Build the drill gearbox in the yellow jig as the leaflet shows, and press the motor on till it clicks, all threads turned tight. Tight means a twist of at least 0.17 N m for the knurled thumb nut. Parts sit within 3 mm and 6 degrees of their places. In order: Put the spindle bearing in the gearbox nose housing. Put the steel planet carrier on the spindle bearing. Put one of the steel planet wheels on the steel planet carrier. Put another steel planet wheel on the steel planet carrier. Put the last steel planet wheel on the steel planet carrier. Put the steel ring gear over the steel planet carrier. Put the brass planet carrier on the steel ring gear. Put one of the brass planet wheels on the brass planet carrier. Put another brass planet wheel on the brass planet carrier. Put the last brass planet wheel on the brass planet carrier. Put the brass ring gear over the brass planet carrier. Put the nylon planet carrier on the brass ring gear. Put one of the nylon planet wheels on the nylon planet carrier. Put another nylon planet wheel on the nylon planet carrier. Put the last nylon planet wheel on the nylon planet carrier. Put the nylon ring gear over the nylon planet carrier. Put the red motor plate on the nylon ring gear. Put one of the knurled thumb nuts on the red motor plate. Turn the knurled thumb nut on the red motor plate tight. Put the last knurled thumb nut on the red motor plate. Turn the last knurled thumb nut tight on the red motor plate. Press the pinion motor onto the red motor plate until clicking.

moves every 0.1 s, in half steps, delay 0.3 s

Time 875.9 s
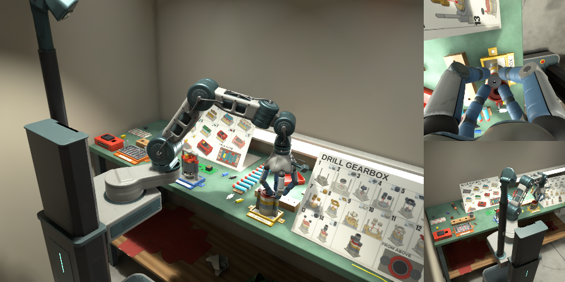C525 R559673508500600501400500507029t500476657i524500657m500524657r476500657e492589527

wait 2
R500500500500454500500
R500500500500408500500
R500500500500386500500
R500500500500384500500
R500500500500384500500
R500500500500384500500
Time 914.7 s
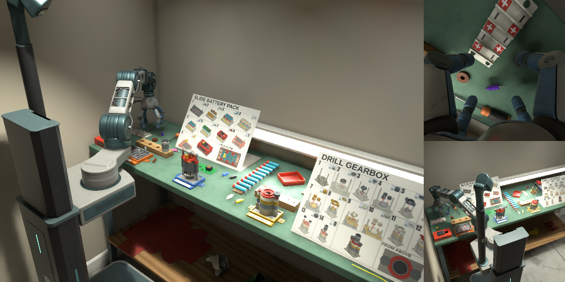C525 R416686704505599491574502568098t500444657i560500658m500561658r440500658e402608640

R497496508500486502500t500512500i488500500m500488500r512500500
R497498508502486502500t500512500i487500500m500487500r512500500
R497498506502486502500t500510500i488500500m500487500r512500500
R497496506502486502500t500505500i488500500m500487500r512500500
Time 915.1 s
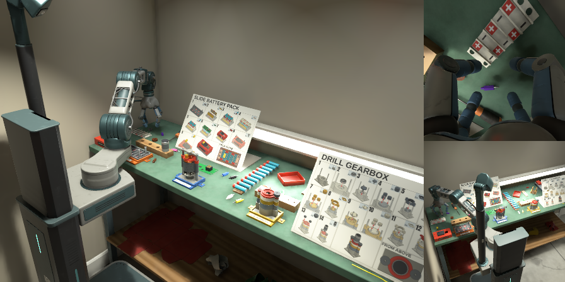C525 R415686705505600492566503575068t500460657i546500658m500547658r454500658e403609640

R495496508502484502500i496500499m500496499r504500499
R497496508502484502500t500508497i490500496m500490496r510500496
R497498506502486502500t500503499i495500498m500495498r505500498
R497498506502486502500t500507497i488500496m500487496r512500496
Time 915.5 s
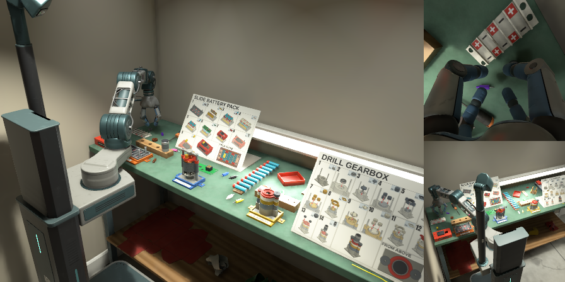C525 R414685707504600493557503582041t500472657i531500658m500532658r469500658e403609641

R497496506502484502500t500509496i483500493m500483493r517500493
R497496506502486502500t500499501i502500501m500502501r498500501
R497498508502486502500t500492503i509500504m500509504r491500504
R497496508502486502500t500491504r488500506
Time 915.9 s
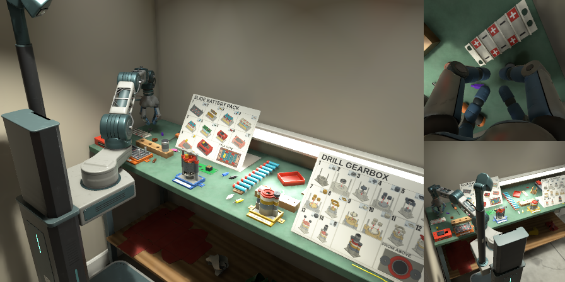C525 R414684709503600495548503588027t500478656i523500655m500523655r477500655e403609641

R497496508502486502500i506500503r494500503
R497496506502486502500
R499496506502484500500
R499496506502484500500
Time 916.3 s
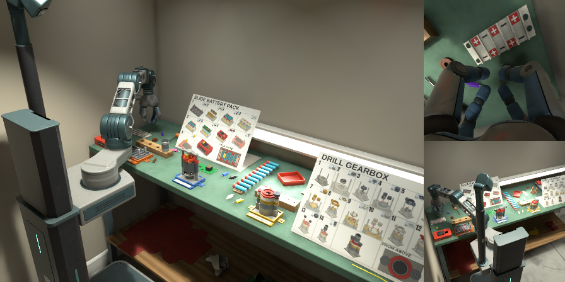C525 R413684710502600496538502592031t500475657i524500656m500524656r476500656e404610641

R497496508502486502500
R497496508502486502500
R499496506502486502500
R497496506502484500500
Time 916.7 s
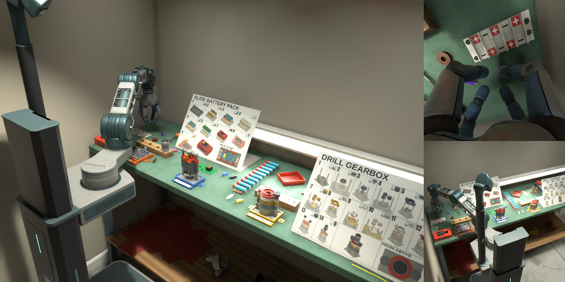C525 R412683711502600498527501596034t500474658i526500657m500526657r474500657e404611641

R499496506502486500500
R497496506502486500500
R499496506500486500500
R497496506500484500500
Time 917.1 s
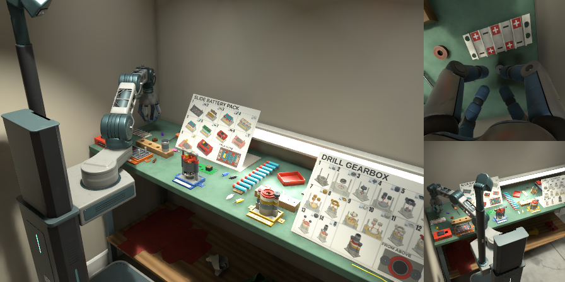C525 R412682713501600499517501599034t500474658i526500657m500526657r474500657e405611642

R497496508500484502500
R497494506500486502500
R499494506500486500500
R497496506500486500500
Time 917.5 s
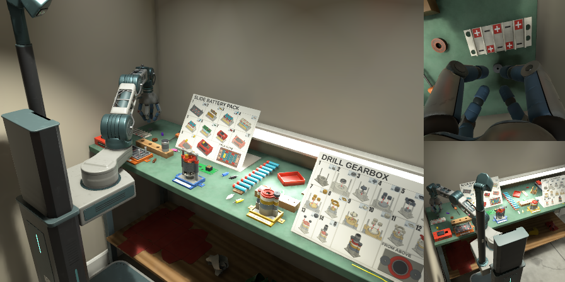C525 R411681714501600500506500600034t500474658i526500657m500526657r474500657e405613642

R498498504500488500500
R502496504500492500500
R500496502500494500500
R498498502500494500500
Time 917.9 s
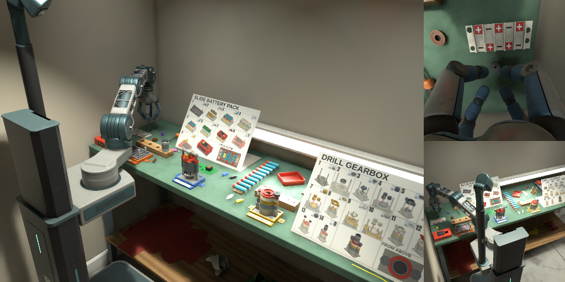C525 R411680716500600500496500600034t500474658i526500657m500526657r474500657e405615644

hold
hold
hold
R500528500
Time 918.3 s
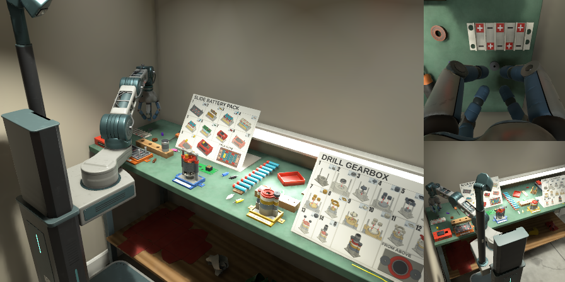C525 R411680716500600500490500600034t500474658i526500657m500526657r474500657e405617644

R500558500
R502574500
R502568498
R500550498
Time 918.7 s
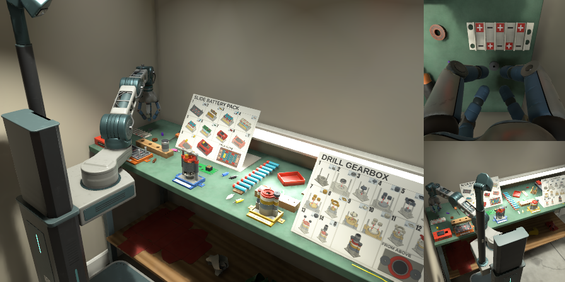C525 R411682716500600500490500599034t500474658i526500657m500526657r474500657e405617644

R500530500
R500516500
R500508500
hold
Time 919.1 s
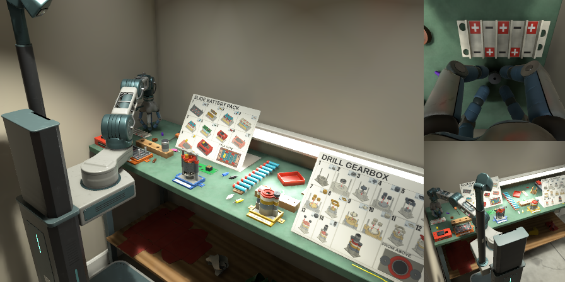C525 R411695716500600499490501599034t500473658i526500657m500526657r474500657e405619645

hold
hold
Rt500505500i495500500m500496500r505500500
hold
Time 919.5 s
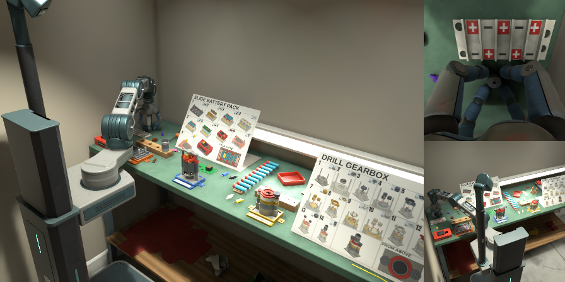C525 R411698716500600500490500599034t500473658i526500657m500526657r474500657e405620645

Rt500505500i495500500m500496500
Rt500505500i495500500m500496500r505500500
Rt500505500i495500500m500496500r505500500
Rt500501500i498500500m500496500r502500500
Rt500503498i497500498m500498499r503500498
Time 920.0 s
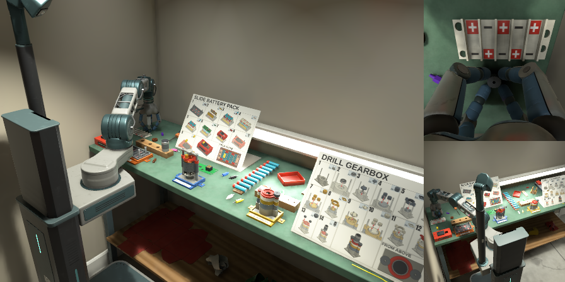C525 R411698716500600500490500599026t500478658i522500657m500523657r478500657e405620645

Rt500506497i492500496m500493497r508500496
Rt500509496i488500494m500489495r512500494
Ri487500494m500488494r513500494
Rr512500494
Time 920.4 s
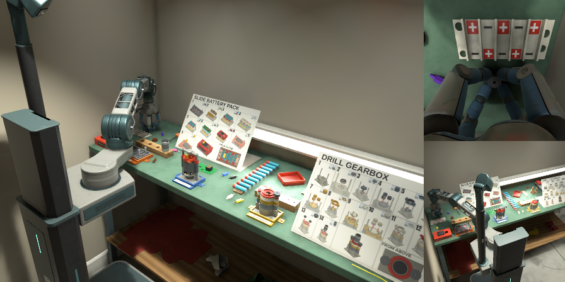C525 R411698716500600500490500599022t500480658i520500658m500521658r479500658e405620645

R500496500
R500490500
R500482498
R500476496
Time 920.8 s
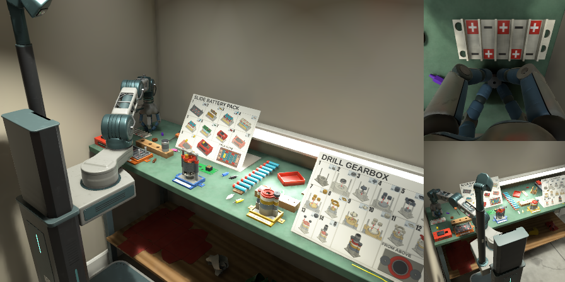C525 R411698716500600500490500599020t500481657i519500657m500520657r481500657e405620645

R501466488
R502456482
R504450480
R502454480
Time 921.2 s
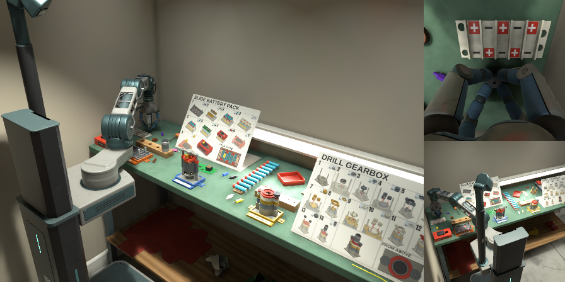C525 R411695716500600500490500599020t500481657i519500657m500520657r481500657e405618645

R501474488
R501490494
hold
R500500500
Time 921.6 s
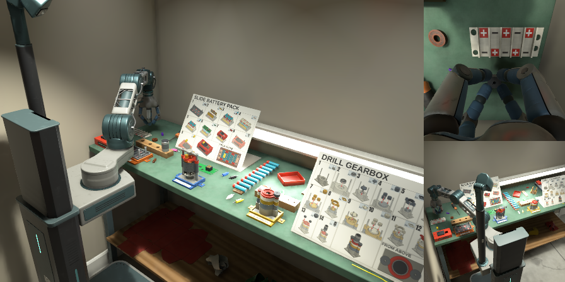C525 R411685712500600500490500599020t500481657i519500657m500520657r481500657e406611641

hold
R505498492
R514496477
R529492459
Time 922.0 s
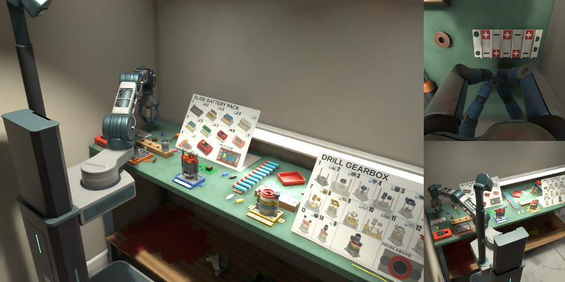C525 R411684712500600500490500599020t500481657i519500657m500520657r481500657e406610640

R540490442
R550488429
R557488418500502500500
R562486410
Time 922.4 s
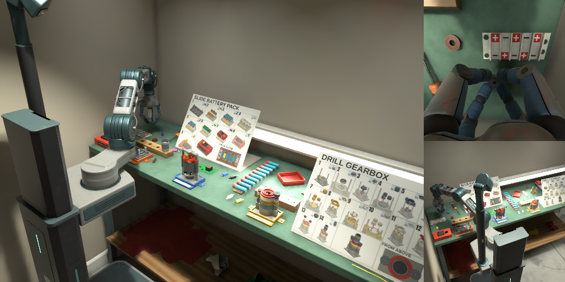C525 R415683706500600500490500599020t500481657i519500657m500520657r481500657e408605637

R564486406
R564486406
R562488408
R562488408
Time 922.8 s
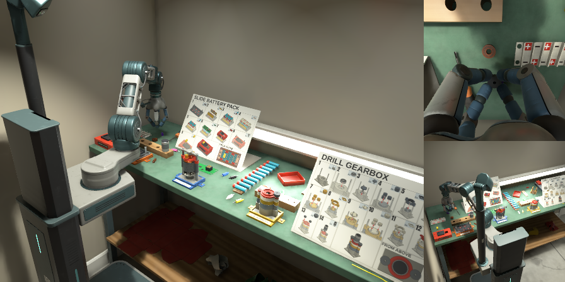C525 R428681688500600501491499600019t500481657i519500657m500520657r481500657e415593623

R564488408
R564488408
R564488408
R564488408
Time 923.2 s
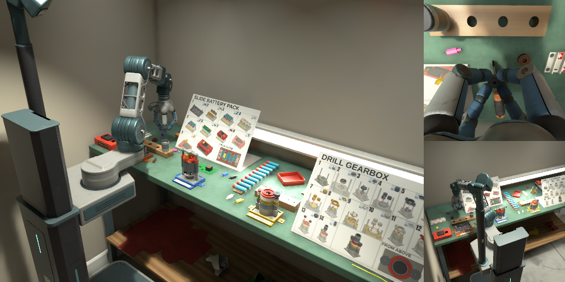C525 R441678669500600501491499600019t500481657i519500657m500520657r481500657e422585607

R564488408
R562488408
R562490408e521492434
R564490408
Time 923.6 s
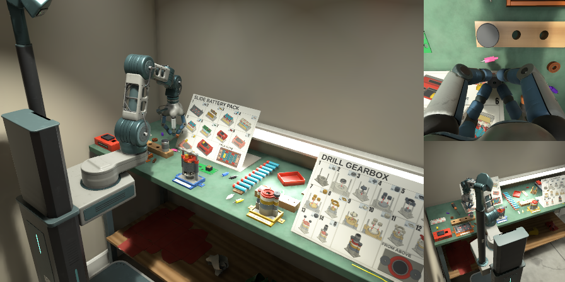C525 R454676650500600501491499600019t500481657i519500657m500520657r481500657e427580592

R564490406
R562490408
R562492408
R564492408
